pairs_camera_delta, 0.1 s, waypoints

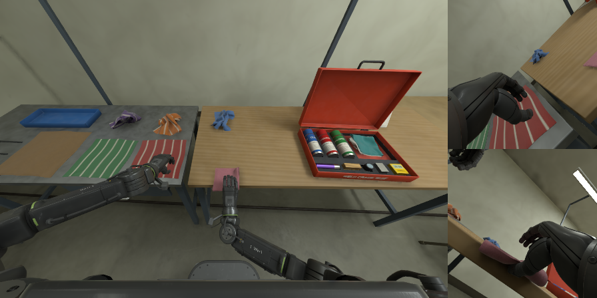R 11 153 674, -1 -41 91, 0 -91 -41, 46, tips 13 9 105, 18 67 105, 4 67 106, -10 67 102, -23 70 92. L -230 77 643, 6 37 93, -17 92 -35, 24, tips 12 -21 104, 18 -58 105, 3 -57 105, -10 -58 102, -23 -60 91. Base. Head 0 49. Camera 637, 0 -66 -75

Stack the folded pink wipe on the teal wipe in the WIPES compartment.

R: position x=+0 y=+7 z=+3 grip=-17 thumb thumb_x=+0 thumb_y=+8 thumb_z=+0 index index_x=+0 index_y=-10 index_z=+0 middle middle_x=-1 middle_y=-11 middle_z=+0 ring ring_x=+0 ring_y=-10 ring_z=+0 little little_x=+0 little_y=-10 little_z=+0 | L: position x=+0 y=+1 z=+0 rotation rx=-0.3 ry=-0.1 rz=+0.0 grip=-1 thumb thumb_x=+0 thumb_y=+0 thumb_z=+0 index index_x=+0 index_y=+0 index_z=+0 middle middle_x=+0 middle_y=+0 middle_z=+0 ring ring_x=+0 ring_y=+0 ring_z=+0 little little_x=+0 little_y=+0 little_z=+0 | base forward=+0 left=+0 turn_left=+0.0 | head pan=+0.1 tilt=-0.1
